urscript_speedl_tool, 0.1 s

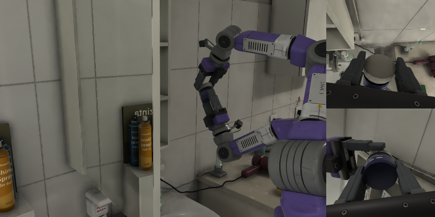R 169 211 1111, -30 -81 51, -21 57 79, 55. L 157 171 1133, -27 78 57, 89 -4 46, 55. Camera 1530, 0 23 97, 100 0 0

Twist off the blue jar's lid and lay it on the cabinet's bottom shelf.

speedl(in_tool([0.002, 0.001, -0.087, 0.00, 0.00, 0.00]), a=5) # right
rq_move(134) # right
speedl(in_tool([0.045, -0.008, -0.016, 0.00, 0.00, 0.00]), a=5) # left
rq_move(133) # left
